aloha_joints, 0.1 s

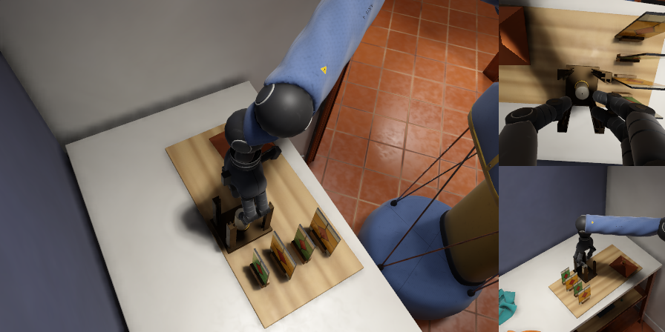R joints 117 -8 -119 69 -68 37 46, 837 227 152, -1 2 -100, -53 85 2, 35, tips 0 -30 176, 15 28 178, -15 29 178. Torso joints 598. Base. Camera 849 629 960, -3 -52 -85, -100 -4 5
[2.040, -0.138, -2.074, 1.204, -1.181, 0.643, 0.796, 0.23, 0.000, -0.030, 0.176, 0.015, 0.028, 0.178, -0.015, 0.029, 0.178, 0.598, 0.000, 0.000, 0.000]

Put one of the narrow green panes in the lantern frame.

[2.074, -0.117, -2.060, 1.214, -1.171, 0.670, 0.728, 0.23, 0.000, -0.030, 0.176, 0.015, 0.028, 0.178, -0.015, 0.029, 0.178, 0.599, 0.000, 0.000, 0.000]
